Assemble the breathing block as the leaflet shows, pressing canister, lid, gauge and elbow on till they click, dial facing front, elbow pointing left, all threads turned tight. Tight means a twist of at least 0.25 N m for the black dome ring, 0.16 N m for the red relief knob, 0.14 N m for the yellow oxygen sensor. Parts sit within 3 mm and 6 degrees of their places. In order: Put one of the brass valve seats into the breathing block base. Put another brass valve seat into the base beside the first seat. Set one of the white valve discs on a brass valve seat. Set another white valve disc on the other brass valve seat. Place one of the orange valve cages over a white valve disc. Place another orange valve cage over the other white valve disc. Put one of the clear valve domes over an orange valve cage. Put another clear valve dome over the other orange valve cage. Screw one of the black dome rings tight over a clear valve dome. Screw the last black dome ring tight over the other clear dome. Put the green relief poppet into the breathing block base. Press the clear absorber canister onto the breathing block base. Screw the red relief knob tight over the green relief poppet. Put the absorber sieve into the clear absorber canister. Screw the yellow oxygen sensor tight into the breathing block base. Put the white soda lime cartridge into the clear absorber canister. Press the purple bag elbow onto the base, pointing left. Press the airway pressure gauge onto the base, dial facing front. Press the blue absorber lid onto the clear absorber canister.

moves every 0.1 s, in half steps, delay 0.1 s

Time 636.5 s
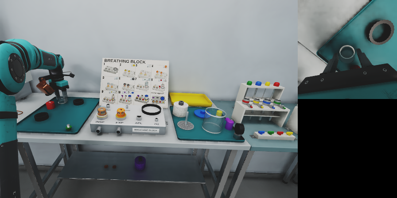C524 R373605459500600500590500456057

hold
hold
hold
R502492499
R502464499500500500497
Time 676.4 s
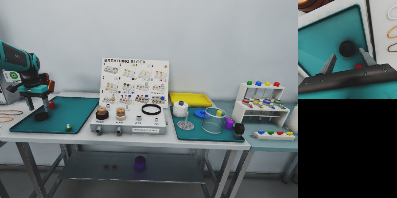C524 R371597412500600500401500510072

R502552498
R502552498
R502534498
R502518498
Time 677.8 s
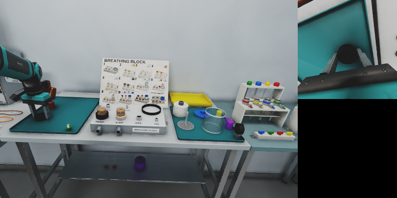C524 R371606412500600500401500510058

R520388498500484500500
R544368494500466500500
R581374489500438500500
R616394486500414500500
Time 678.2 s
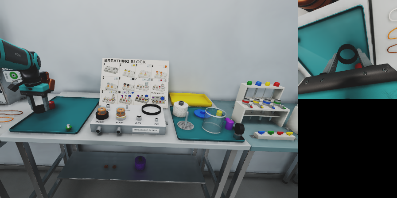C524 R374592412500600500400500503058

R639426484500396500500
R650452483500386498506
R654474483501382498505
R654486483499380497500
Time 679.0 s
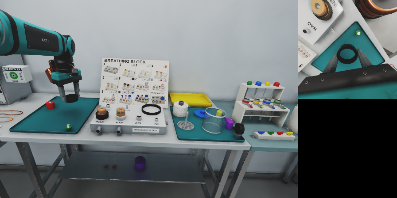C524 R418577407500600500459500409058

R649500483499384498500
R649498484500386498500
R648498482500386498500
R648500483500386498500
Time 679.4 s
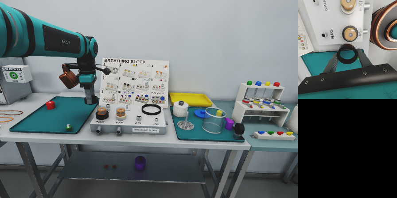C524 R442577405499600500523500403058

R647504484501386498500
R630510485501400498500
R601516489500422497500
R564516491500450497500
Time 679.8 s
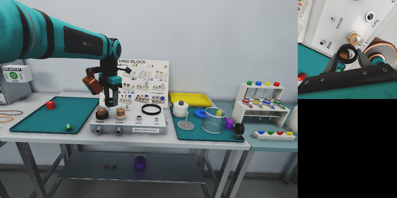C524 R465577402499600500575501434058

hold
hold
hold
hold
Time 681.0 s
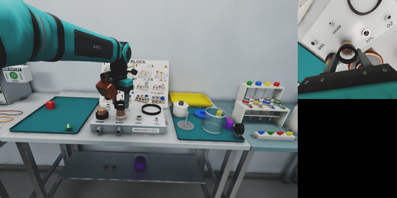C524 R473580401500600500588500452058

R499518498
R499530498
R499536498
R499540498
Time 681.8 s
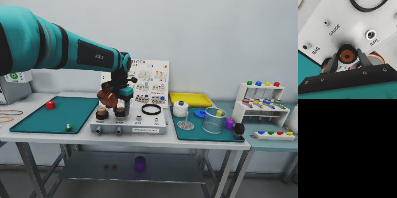C524 R473590401500600500588500452058

hold
hold
hold
R499502498500544500500
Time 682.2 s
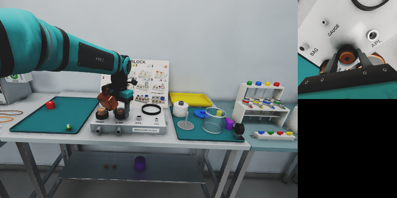C524 R473592401500600500588500452058

R499502498500592500500
R499502498500630500500
R499502498500644500500
R498502499500648500500
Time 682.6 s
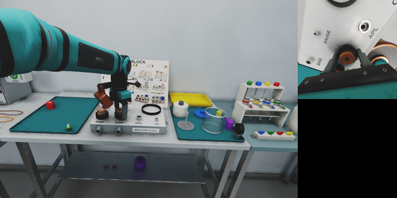C524 R473592401500600500556500417058

R498502499500650500500
R499502498500652500500
R498502498500652500500
R500502498500652500500
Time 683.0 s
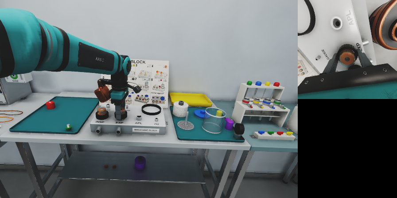C524 R473592401500600500477500403058

R499502498500650500500
R499502498500650500500
R499502499500650500500
R498502499500650500500
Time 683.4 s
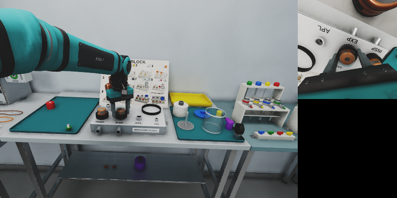C524 R473593401500600500412500452058

R499502497500652500500
R498502498500652500500
R498502498500652500500
R500502498500650500500
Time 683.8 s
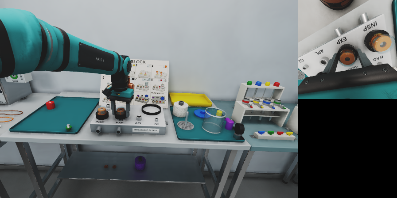C524 R473593401500600500406500533058

R499502498500650500500
R499502498500650500500
R498502499500650500500
R498502499500652500500
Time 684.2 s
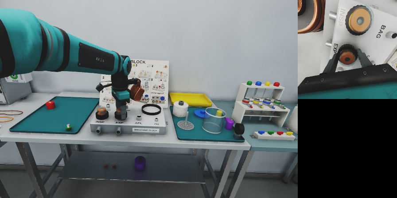C524 R473593401500600500460500592058

R499502497500652500500
R498502498500652500500
R498502498500650500500
R499502498500650500500
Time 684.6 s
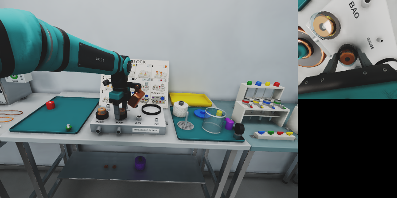C524 R473593401500600500542500591058

R499502498500650500500
R499502499500652500500
R498502499500644500500
R498502499500604500500
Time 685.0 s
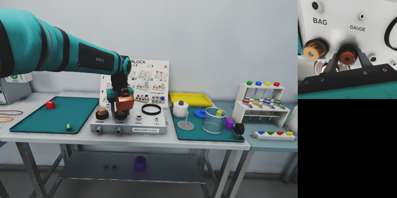C524 R473593401500600500595500530058

R498502498500560500500
hold
hold
hold
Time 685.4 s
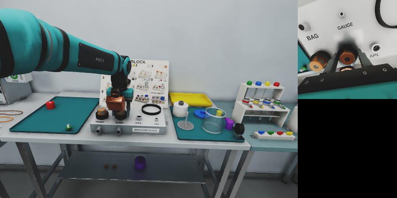C524 R473593401500600500600500495058

hold
R498502498500500500510
hold
hold
R500496498
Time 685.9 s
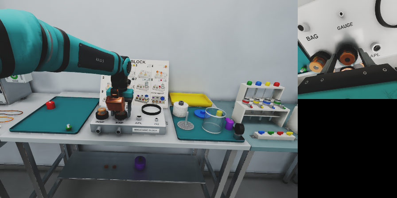C524 R473594401500600500600500495068

R500494498500476500500
R500496498500432500500
R500496498500390500500
R500496498500364500500
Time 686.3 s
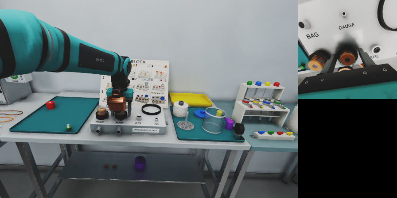C524 R473593401500600500600500507068

R499496498500356498500
R498496499501354498500
R498496499501352498500
R499496499500352500500
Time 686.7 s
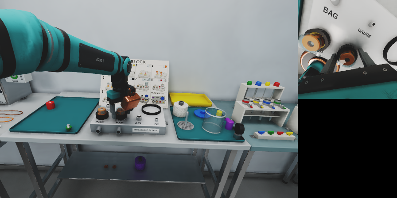C524 R473593401500600500567500574068

R499498498500352500500
R499498496500352500500
R500498496500352500500
R498496496500352500500
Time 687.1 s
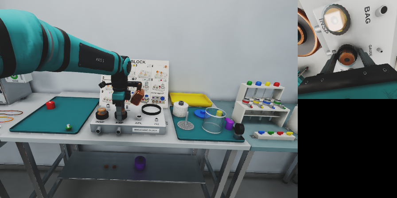C524 R473593402500600500491500600068

R499496498500352500500
R498496499500352500500
R498496499500352500500
R499496498500354500500
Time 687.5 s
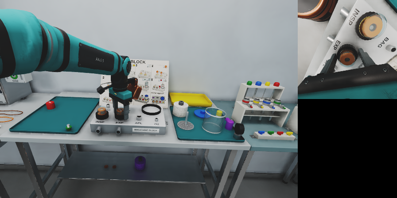C524 R473593401500600500420501561068

R499496498501354502500
R500496498500352502500
R500498498500352500500
R498498498500352500500
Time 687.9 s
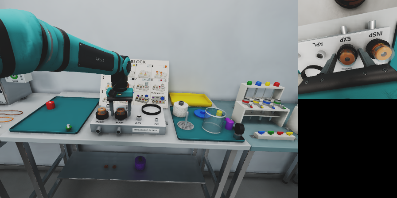C524 R473593402500600500401500483068

R499498497500352500500
R499496497500352500500
R500496497500378500500
R499496498500422500500
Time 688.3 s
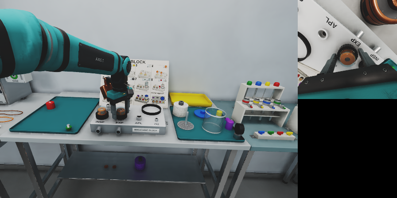C524 R473593402500600500446500416068

R499498498500462500500
hold
hold
hold
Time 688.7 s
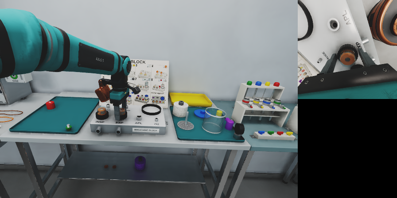C524 R473593402500600500478500403068

R498496498500502500486
hold
hold
hold
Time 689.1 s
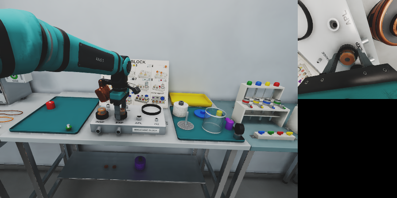C524 R473593401500600500478500403058

R500496498500508500500
R500498498500546500500
R500498498500590500500
R499498498500624500500
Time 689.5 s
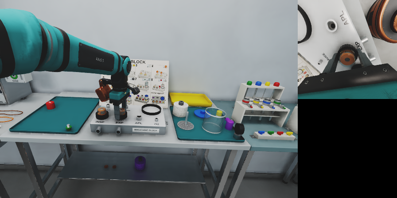C524 R473593401500600500466500406058

R499498498502640499500
R499498498502646499500
R499498499500648500500
R498498499500648500500
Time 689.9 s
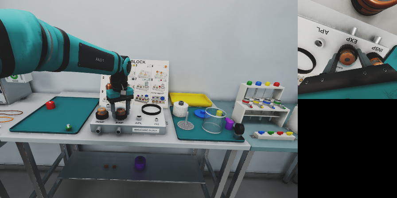C524 R473593401500600500410500456058

R498498499500648500500
R500498500500648500500
R500498500502648500500
R500498500502648499500
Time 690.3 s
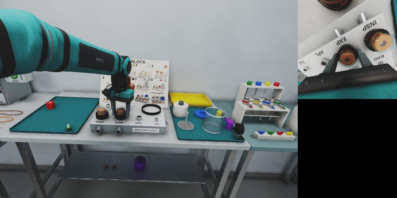C524 R473593401500600500407500536058

R500498500502648499500
R500498500502648499500
R500498500501648498500
R500498500500648500500
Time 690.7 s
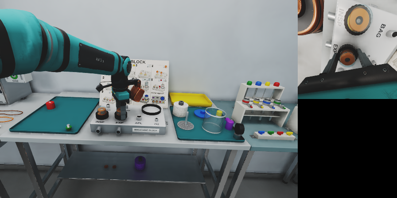C524 R473593401500600500463500593058

R500498500500648500500
R500498498500648500500
R500498498500648500500
R499498498500648500500
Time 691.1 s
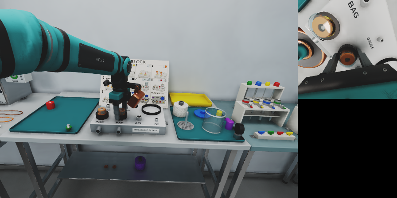C524 R473593401500600500543500590058

R499498498500648500500
R499498499500648500500
R498498499500640500500
R498498499500602500500
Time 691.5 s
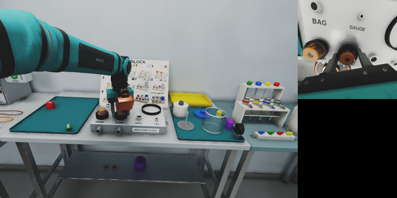C524 R473593401500600500596500529058

hold
R500496498500522500500
hold
hold
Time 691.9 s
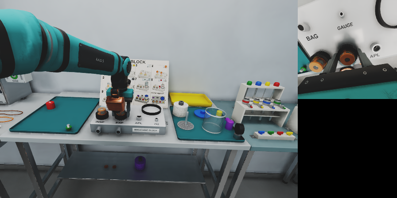C524 R473593401500600500600500495058

hold
R500496498500500500510
hold
hold
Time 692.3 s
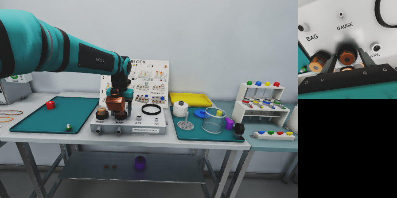C524 R473593401500600500600500495068

R498498498
R498498498500474500500
R498498498500430500500
R498498498500390500500
R498498498500366500500
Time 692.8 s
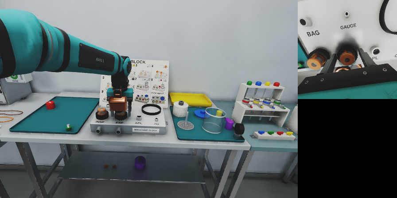C524 R473593401500600500599500515068

R499498498500356498500
R499496497501354498500
R500496497501352498500
R499496499500352500500
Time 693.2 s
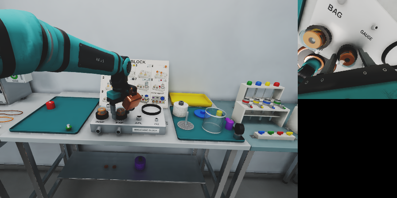C524 R473593401500600500559500581068

R499498498500352500500
R499498498500352500500
R500498496500352500500
R498496496500352500500
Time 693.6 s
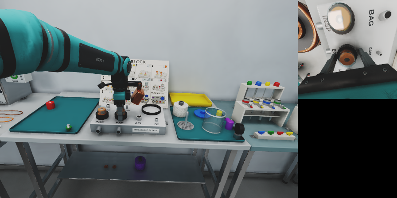C524 R473593402500600500481500598068

R499496498500352500500
R498496499500352500500
R498498499500352500500
R499498498500352500500
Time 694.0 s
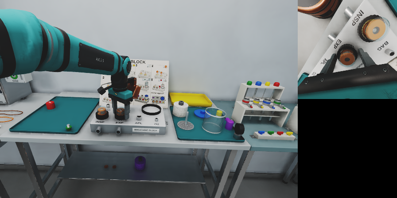C524 R473593402500600499415500552068

R499498498501354502500
R500498498500354502500
R500498498500352500500
R498498498500352500500
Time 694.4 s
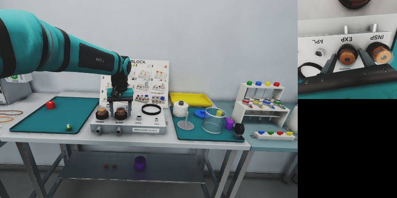C524 R473593402500600500404500473068

R499496497500352500500
R499496497500352500500
R500496497500378500500
R499498498500420500500
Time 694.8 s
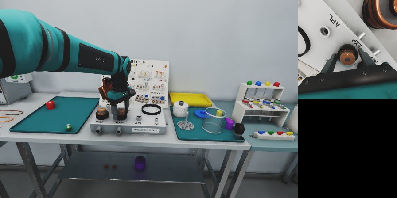C524 R473593402500600500454500411068

hold
hold
hold
hold
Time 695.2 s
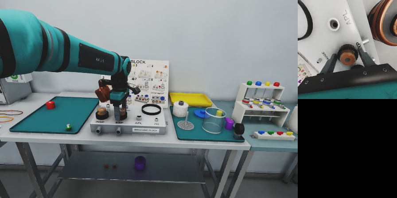C524 R473593402500600500478500402068

R499496496500502500486
hold
hold
hold
R500496498502508500500
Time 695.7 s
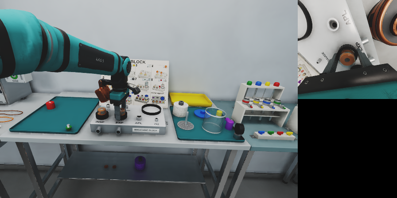C524 R473593401500600500477500403057

R500496498502546500496
R500496498500590500500
R499496498500624500500
R499496498502640499500
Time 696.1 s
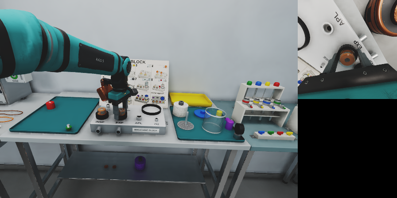C524 R473593401500600499451500413057

R499496498502646499500
R499496499501648499500
R498496499500648500500
R500496500500648500500
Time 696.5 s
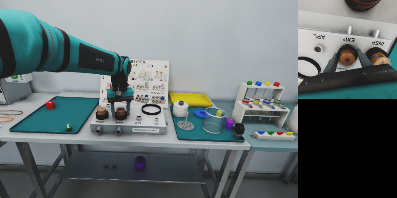C524 R473593401500600500403500476057

R500496500502648498500
R500498498502648498500
R499498498502648499500
R499496498502648499500
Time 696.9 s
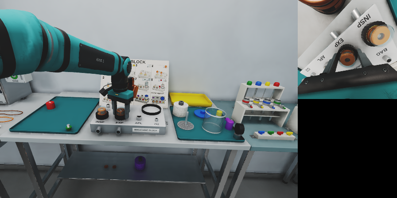C524 R473593401500600500416500555057

R499496498502648499500
R498496499501646498500
R498496499500646500500
R500498500500648500500
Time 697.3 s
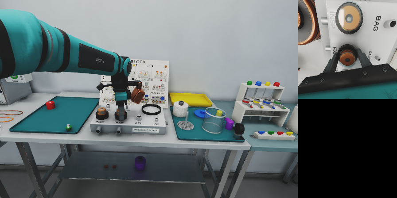C524 R473594401500600500483500599057

R500498498500648500500
R500496498500648500500
R499496498500648500500
R499496498500648500500
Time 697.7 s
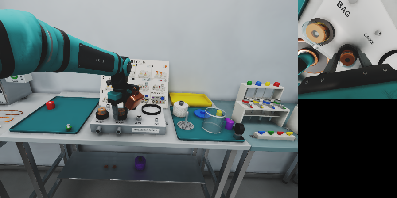C524 R473594401500600500561500579057

R499496499500648500500
R498496499500640500500
R498496499500602500500
R500496500500558500500
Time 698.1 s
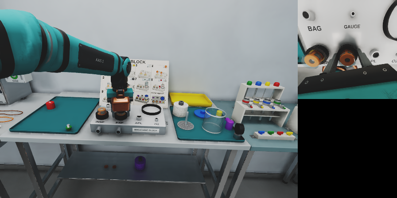C524 R473594401500600500599500511057

hold
hold
hold
hold
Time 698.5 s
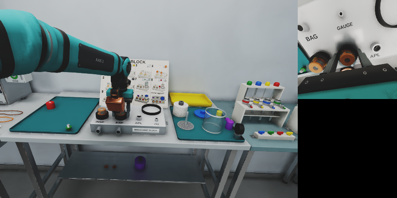C524 R473594401500600500600500494057

R500496498500498500510
hold
hold
R498498498500500500500
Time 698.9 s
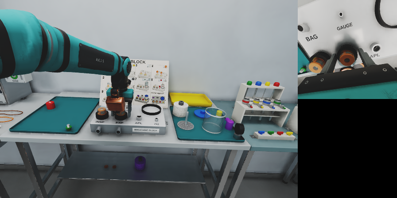C524 R473594401500600500600500495067

R498498498500476500500
R498498498500432500500
R498498498500390500500
R498496498500364500500
R499496498500356500500
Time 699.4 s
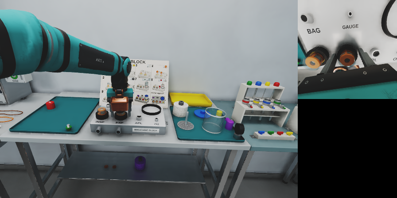C524 R473594402500600500597500523067

R499496497500354500500
R500498497500352500500
R500498497500352500500
R499498498502352499500
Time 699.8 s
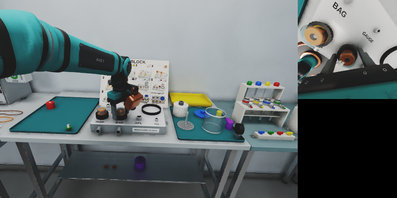C524 R473594402500600500550500586067

R499496498502352499500
R498496498502352500500
R498496498500352500500
R499498498500352500500
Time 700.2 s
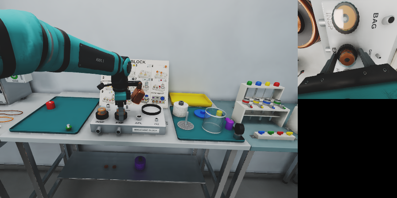C524 R473593402500600500470500596067

R499498497500352500500
R500498497500354500500
R499498498500354500500
R499498498500352500500
